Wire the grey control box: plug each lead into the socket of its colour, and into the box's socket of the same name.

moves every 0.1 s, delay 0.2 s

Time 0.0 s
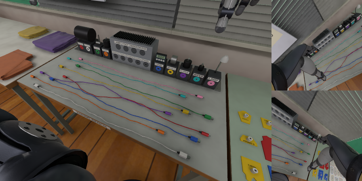C547 R542519318500600500550500587096t515488623i521606624m504606625r487607622l472604602e590493246 L438519364500600500450500413096t515512623i521394624m504394625r487393622l472396602e385516292 E530546

hold
Rm500498500
Ri498500500m500481499r500489501l500498501
Ri496500500m500456485r500458494l502476507
Ri495500500m502446462r502437467l506446496
Rm502461457r503452448l507440467
Ri498500500m502484471l505464455
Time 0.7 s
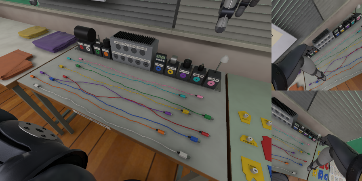C547 R542519318500600500550500587091t515488623i519605624m504582622r487588622l472596606e590493246 L438519364500600500450500413096t515512623i521394624m504394625r487393622l472396602e385516291 E530546

Rl501491467
Rm500499494l500501485
Rt500501500i500499500m500500495r500500495
Rt500509501i500491501l500501497
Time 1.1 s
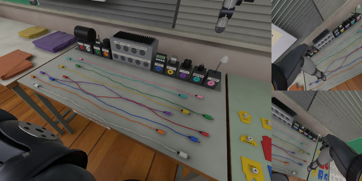C547 R542519318500600500550500587072t515488623i515605624m506543579r490540571l479538566e590493246 L438519364500600500450500413096t515512623i521394624m504394625r487393622l472396602e385516291 E530546

Rt500514501i500488501
Rt500514499i500485495
Rt500512493i500486489
Rt500513485i500487484
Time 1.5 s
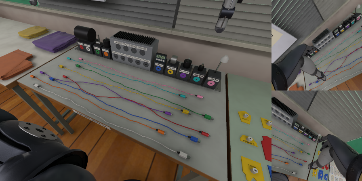C547 R542519318500600500550500587054t515499624i515594625m506543574r490540566l478539559e590493246 L438519364500600500450500413096t515512623i521394624m504394625r487393622l472396602e385516291 E530546

Rt501510485i501490488
Rt501511489i501490494
Rt501511496i501491499
Rt501508499i501495500
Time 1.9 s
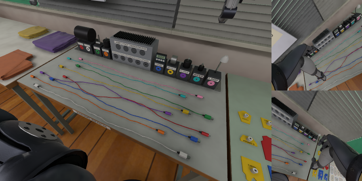C547 R542519318500600500550500587031t516514611i516577609m506543574r490540566l478539559e590493246 L438519364500600500450500413096t515512623i521394624m504394625r487393622l472396602e385516291 E530546

Rt500502500i500496500
Ri500498500
Rt500499500
Rt500503500
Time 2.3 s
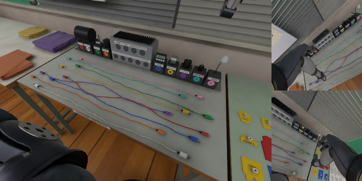C547 R542519318500600500550500587017t517524607i517569608m506543574r490540566l478539559e590493246 L438519364500600500450500413096t515512623i521394624m504394625r487393622l472396602e385516291 E530546

Rt500502499i500497499
Rt500507497i501492497m500500497r500500498l501500498
Rt500502499i500498499m500501500r500501500l501500500
Rt500500501i499503501m500500501r500500501
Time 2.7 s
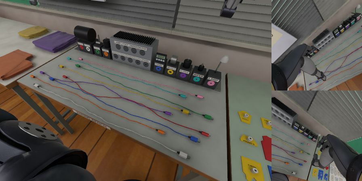C547 R542519318500600500550500587015t517525607i517567608m506543574r490540566l478539559e590493246 L438519364500600500450500413096t515512623i521394624m504394625r487393622l472396602e385516291 E530546

Rm500500502r500500501l500500501
Ri500502501
hold
hold
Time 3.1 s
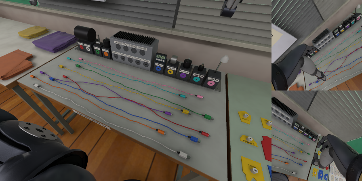C547 R542519318500600500550500587013t517527606i517567608m506543574r490540566l479539559e590493246 L438519364500600500450500413096t515512623i521394624m504394625r487393622l472396602e385516291 E530546

B499500503
B495500510
B489500520
B484500531
L496499497 B479499541
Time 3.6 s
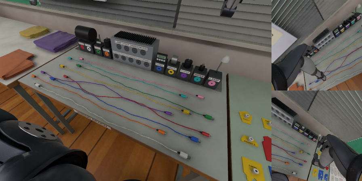C547 R542519318500600500550500587014t517527607i518567608m506543574r490540566l479539559e589493246 L438519364500600500450500413096t515512623i521394624m504394625r487393622l472396602e384516289 E530546

R497499498 B474499550
R498499499 B470498556
L499499498 B467498563
B464498568
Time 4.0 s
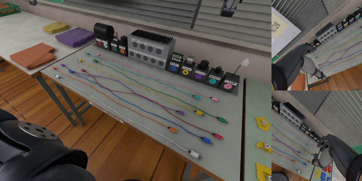C547 R542519318500600500550500587014t517527607i518567608m506543574r490540566l479539559e588493246 L437519364500600500450500413096t515512623i521394624m504394625r487393622l472396602e383516287 E530546

B461497573
B459497578
R499500499 L499499498 B458497579
B458497579
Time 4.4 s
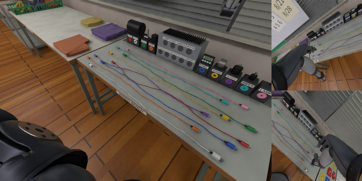C547 R542519318500600500550500587014t517527607i518567608m506543574r490540566l479539559e590493246 L437519363500600500450500413096t515512623i521394624m504394625r487393622l472396602e385516291 E530546

B458497580
B459497578
B460497575
B462497571
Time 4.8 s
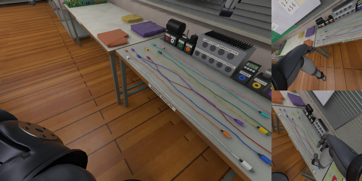C547 R542519318500600500550500587014t517527607i518567608m506543574r490540566l479539559e590493246 L437519363500600500450500413096t515512623i521394624m504394625r487393622l472396602e385516291 E530546

B465497566
L502500500 B469498558
B473498550
R503500500 L503500501 B477498542
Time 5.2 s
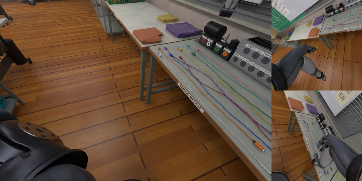C546 R542519318500600500550500587014t517527607i518567608m506543574r490540566l479539559e590493246 L437518363500600500450500413096t515512623i521394624m504394625r487393622l472396602e386516292 E530546

L503500501 B481499535
R502500500 B486499524
B492499515
R503501501 L503500502
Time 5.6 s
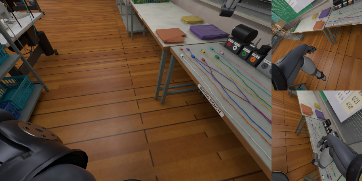C546 R542519318500600500550500587014t517527607i518567608m506543574r490540566l479539559e590493246 L437519363500600500450500413096t515512623i521394624m504394625r487393622l472396602e386516292 E530546

B505499503
B512499503
B520499504
B528500506
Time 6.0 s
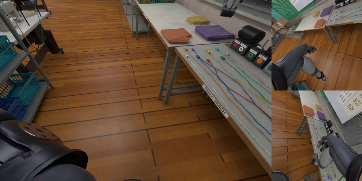C546 R543519318500600500550500587014t517527607i518567608m506543574r490540566l479539559e590493246 L438518364500600500450500413096t515512623i521394624m504394625r487393622l472396602e386516292 E530546

B535500508
B542500508
B548500506
B554500507
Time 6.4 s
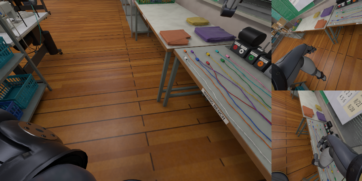C546 R543519318500600500550500587014t517527607i518567608m506543574r490540566l479539559e590493246 L438518364500600500450500413096t515512623i521394624m504394625r487393622l472396602e386516292 E530546

B559501508
B563501508
B566501507
B569501506
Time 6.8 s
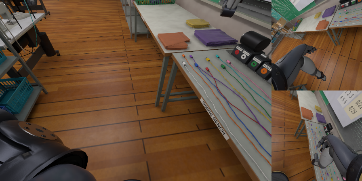C546 R542519318500600500550500587014t517527607i518567608m506543574r490540566l479539559e592493249 L438518364500600500450500413096t515512623i521394624m504394625r487393622l472396602e387516295 E530546

L501500500 B571501506
L501500500 B572501505
B572501505
B570501504
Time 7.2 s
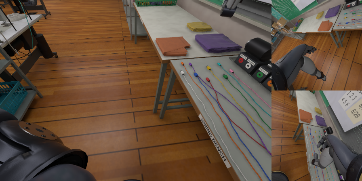C546 R542519318500600500550500587014t517527607i518567608m506543574r490540566l479539559e590493246 L438518364500600500450500413096t515512623i521394624m504394625r487393622l472396602e386516292 E530546

B568501503
B566501503
B563501503
B558500502
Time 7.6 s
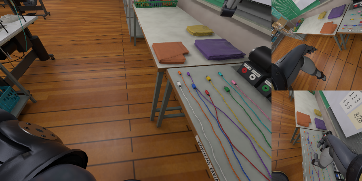C547 R542519318500600500550500587014t517527607i518567608m506543574r490540566l479539559e590493246 L438519364500600500450500413096t515512623i521394624m504394625r487393622l472396602e385516291 E530546

B552500502
B547500503
B540500503
B533500502
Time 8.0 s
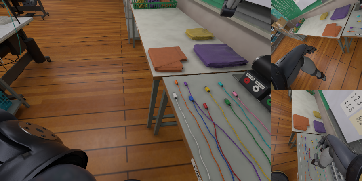C547 R542519318500600500550500587014t517527607i518567608m506543574r490540566l479539559e590493245 L438519364500600500450500413096t515512623i521394624m504394625r487393622l472396602e385516291 E530546

B526500502
B519500501
B511500500
hold
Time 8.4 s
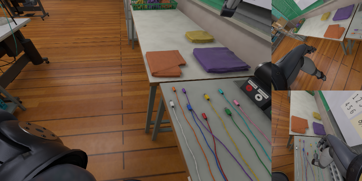C547 R542519318500600500550500587014t517527607i518567608m506543574r490540566l479539559e590493245 L438519364500600500450500413096t515512623i521394624m504394625r487393622l472396602e385516291 E530546

hold
hold
hold
hold
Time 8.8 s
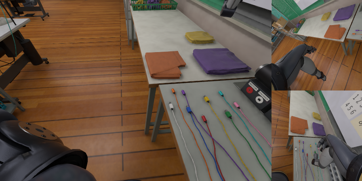C546 R542519318500600500550500587014t517527607i518567608m506543574r490540566l479539559e590493246 L438518364500600500450500413096t515512623i521394624m504394625r487393622l472396602e386516292 E530546

hold
hold
hold
R500501499 L500501499
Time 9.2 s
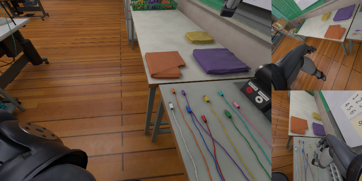C547 R542519318500600500550500587014t517527607i518567608m506543574r490540566l479539559e590493246 L438519364500600500450500413096t515512623i521394624m504394625r487393622l472396602e385516291 E530546

R500507500e500507500 L500507500e500507500
R500516501e500516500 L500515500e500516500
R500521501e500521500 L500520500e500520500
R500519500e499520500 L500519500e501519500
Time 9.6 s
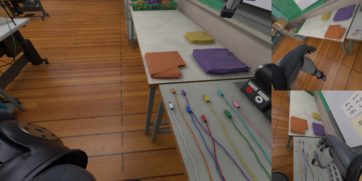C546 R542520318500600500550500587014t517527607i518567608m506543574r490540566l479539559e590494246 L438519364500600500450500413096t515512623i521394624m504394625r487393622l472396602e385517292 E530546

R500513499e499515500 L500513500e501514500
Le501505500
hold
hold
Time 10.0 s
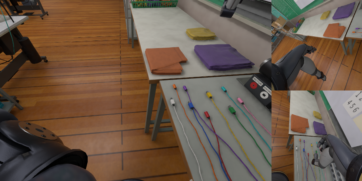C547 R542519318500600500550500587014t517527607i518567608m506543574r490540566l479539559e590493246 L438518364500600500450500413096t515512623i521394624m504394625r487393622l472396602e386516291 E530547

L500501500
hold
E496499
E479497
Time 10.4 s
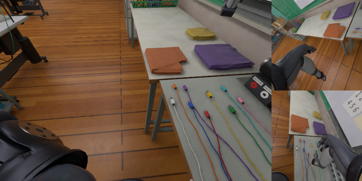C547 R542519318500600500550500587014t517527607i518567608m506543574r490540566l479539559e590493246 L438518364500600500450500413096t515512623i521394624m504394625r487393622l472396602e385516292 E530546

E449493
E415488
E385484
E366481
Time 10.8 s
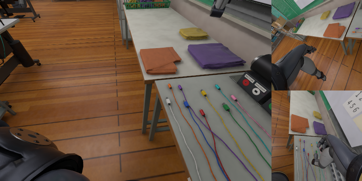C546 R532519323500600500539500592014t517527607i518567608m506543574r490540566l479539559e587493257 L422519355500600500461500408096t515512623i521394624m504394625r487393622l472396602e379516277 E523546

E361480
E370481
E392484
E426489
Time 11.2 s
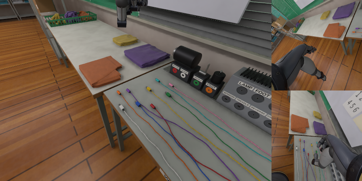C542 R485521326500600500491500600014t517527607i518567608m506543574r490540566l479539559e565494294 L373520304500600500509500400096t515512623i521394624m504394625r487393622l472396602e371517215 E495542

hold
hold
hold
hold
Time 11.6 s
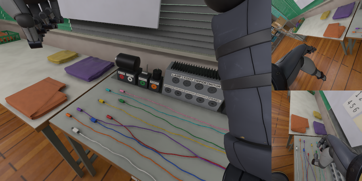C538 R450522313500600500455500589014t517527607i518567608m506543574r490540566l479539559e536496313 L354521251500600500545500411096t515512623i521394624m504394625r487393622l472396602e386519168 E473538

hold
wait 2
R497515506
R493531512
R489540518500503502500
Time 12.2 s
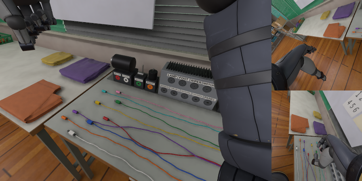C538 R448522312500600500453500588014t517527607i518567608m506543574r490540566l479539559e535496314 L354521248500600500547500412096t515512623i521394624m504394625r487393622l472396602e387519165 E472538

R487543522500507504500
R487545523500510506500
R488545523500512508500
R487544523500513508500
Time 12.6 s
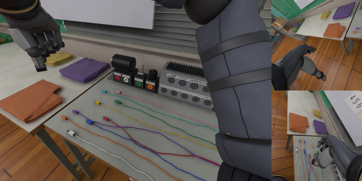C538 R444538319497600500458499591014t517527607i518567608m506543574r490540566l479539559e533502320 L354521248500600500547500412096t515512623i521394624m504394625r487393622l472396602e387519165 E472538

R487544524500512508500e490516510
R486544524500511507500e489517509
R486544524500511507500
R486544524500512507500
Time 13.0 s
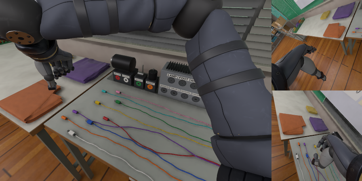C538 R437560331485599502477495597014t517527607i518567608m506543574r490540566l479539559e528511326 L354521248500600500547500412096t515512623i521394624m504394625r487393622l472396602e387519165 E472538

R487543524500511507500
R487543523500511507500
R487544524500512508500
R486544523500512508500
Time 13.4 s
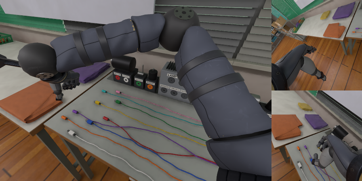C538 R431576340477597504492494599014t517527607i518567608m506543574r490540566l479539559e523519330 L354521248500600500547500412096t515512623i521394624m504394625r487393622l472396602e387519165 E472538

R486544523501512507500
R486544523501513508500
R487544523500514509500
R489542520500515510500
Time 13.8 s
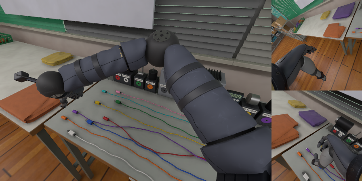C538 R425595351467594509510494599014t517527607i518567608m506543574r490540566l479539559e515531332 L354521248500600500547500412096t515512623i521394624m504394625r487393622l472396602e387519165 E472538

R490538517500515510500
R493530513500514509500
R496522508500512507500
R498514503500508504500
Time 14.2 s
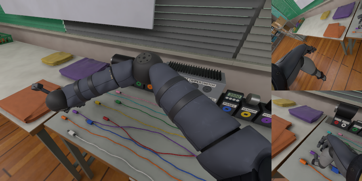C538 R419613360457589517532498595014t517527607i518567608m506543574r490540566l479539559e507546332 L354521248500600500547500412096t515512623i521394624m504394625r487393622l472396602e387519165 E472538

R500507501
R500503500
hold
R500500500
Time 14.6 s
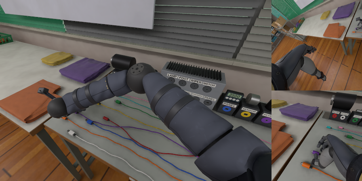C538 R418620362454586522544500590014t517527607i518567608m506543574r490540566l479539559e504552331 L354521248500600500547500412096t515512623i521394624m504394625r487393622l472396602e387519166 E472538

hold
hold
R501506500
R501513500500499500500
R501515500
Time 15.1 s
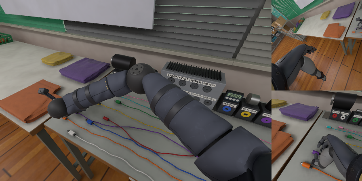C538 R418621362454586522543500590014t517527607i518567608m506543574r490540566l479539559e504552331 L354521248500600500547500412096t515512623i521394624m504394625r487393622l472396602e387519166 E472538

R501513500
R500510499
R500507499
hold
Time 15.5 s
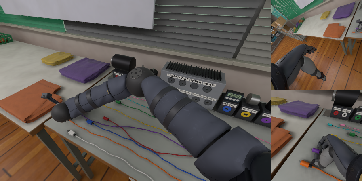C538 R418627362454586522543500590014t517527607i518567608m506543574r490540566l479539559e503556330 L354521248500600500547500412096t515512623i521394624m504394625r487393622l472396602e387519165 E472538

hold
R500501501t501504500i500496500
Rt500505500i500495500
Ri500495500
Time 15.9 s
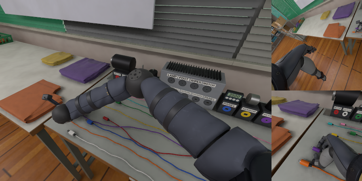C538 R418628362454586522543500590013t517527607i518567608m506543574r490540566l479539559e503556330 L354521248500600500547500412096t515512623i521394624m504394625r487393622l472396602e387519166 E472538

Ri501495500
Rt500502500i501495500
Rt500502500i501495500
Rt500501500i500499500
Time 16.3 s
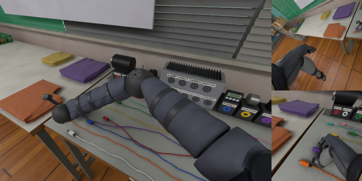C538 R418628362454586522543500590005t517532607i518561608m506543574r490540566l479539559e503556330 L354521248500600500547500412096t515512623i521394624m504394625r487393622l472396602e387519166 E472538

Rt501507496i501492495m500500499r500500498l500500499
Rt502515491i503485489m500500497r500500497l500500497
Rt502517490i504483488m500500497r500500497
Rt501513493i503487492m500500497r500500497l501501497
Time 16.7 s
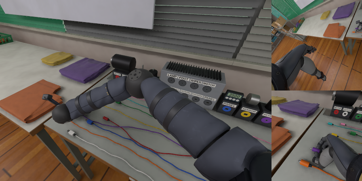C538 R418628362454586522543500590002t518533606i518558607m506543573r490540565l479539559e503556330 L354521248500600500547500412096t515512623i521394624m504394625r487393622l472396602e387519166 E472538

Rt501512495i503487494m500500497r500500497
Rt501508497i502490496m500500497r500500497l501501498
Rm500500497r500500497l500500498
Rm500500497l500500498
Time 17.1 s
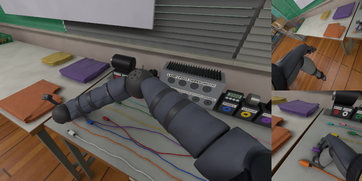C538 R418628362454586522543500590002t518534605i518558607m506543569r490540561l479540555e503557330 L354521248500600500547500412096t515512623i521394624m504394625r487393622l472396602e387519166 E472538

R501499500m500500497r500501497l500500498
R503494500500501501500
R505488500500502502500m500501498l500501498
R511484500498507505500r499501499
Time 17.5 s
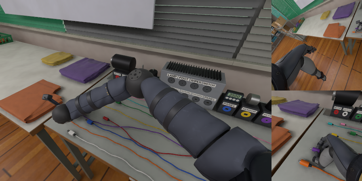C538 R418628362454586522543500590002t518534606i519558608m506543565r491540558l479540552e503556330 L354521248500600500547500412096t515512623i521394624m504394625r487393622l472396602e387519165 E472538

R519482500496512508500
R528482500495515510500
R535484500495515510500m500501499r500502499
R541486500495514509500t501511494i502487492e534487513
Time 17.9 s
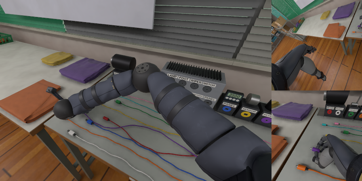C538 R424621362449582525554508584002t518534606i519558608m506544563r490541557l478541551e508553333 L354521248500600500547500412096t515512623i521394624m504394625r487393622l472396602e387519166 E472538

R546487500495514509500t501513493i502485491
R549489500495514509500t502515491i503483489
R551491500495514509500t502517490i503482487
R552492501496513508500t502519489i503480486
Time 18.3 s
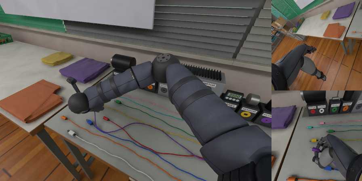C538 R442614362444577531568522570002t518534606i520558608m506545563r490543556l478541551e523548339 L354521248500600500547500412096t515512623i521394624m504394625r487393622l472396602e387519166 E472538

R552493501496512508500t502520488i504480485
R552494501496512508500
R552495501496512507500i504480486
R551496501496511507500t503518490i504481487
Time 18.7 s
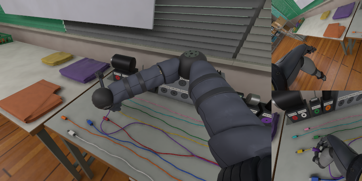C538 R465611363440571538576536554002t518535605i519557608m506545563r490543556l478541551e545546342 L354521248500600500547500412096t515512623i521394624m504394625r487393622l472396602e387519165 E472538

R551497502496511507500t502514493i503485491m500500499r500501499l500501499e552501490
R552498502496511507500t501510495i502488493e553501486
R552499502496511507500t500508496i502490494
R552500502497511507500
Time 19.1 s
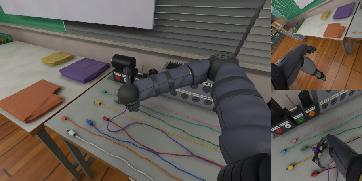C538 R487609364440567544580547538002t518534606i518558608m506545562r490544555l478542550e568547339 L354522248500600500547500412096t515512623i521394624m504394625r487393622l472396602e387519165 E472538

R551500502497511507500t501508496m500500501l500500501
R551501502496512507500
R551501502496512508500
R551502503496512508500
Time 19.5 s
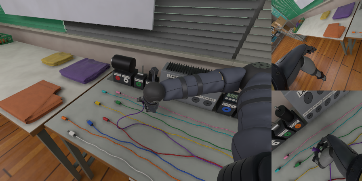C538 R509609365441563551579557522003t518534606i518558608m506545562r490544555l478542550e591551329 L354522248500600500547500412096t515512623i521394624m504394625r487393622l472396602e387519165 E472538

R551503504496512508500
R551504505496513508500
R550505505495514509500
R547507506495515509500e524511460
